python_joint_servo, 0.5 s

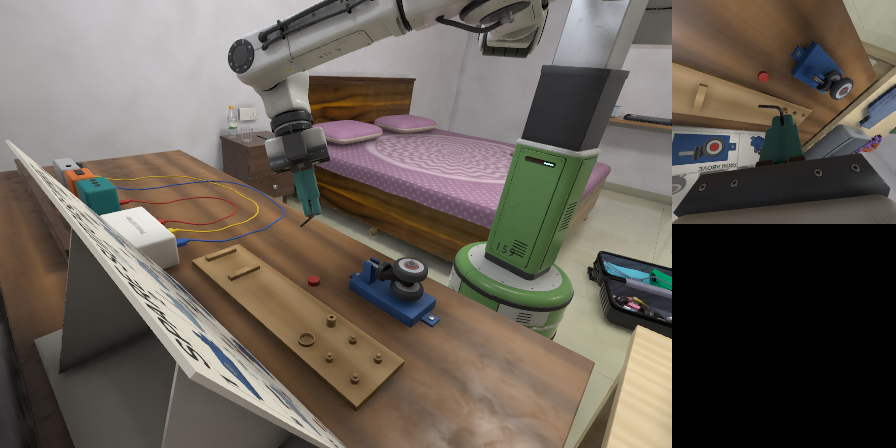R joints -32 96 113 90 -78 -94 -113, 816 26 144, 1 53 -85, -81 50 30, 3. Torso joints 413. Camera 1093 461 370, -54 -72 -44, -82 57 7
arm.servo_j([-0.557, 1.669, 1.968, 1.563, -1.362, -1.638, -1.966])
arm.gripper.move(0.003)
torso.move(0.413)

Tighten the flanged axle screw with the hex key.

arm.servo_j([-0.566, 1.608, 1.861, 1.544, -1.310, -1.536, -2.254])
arm.gripper.move(0.000)
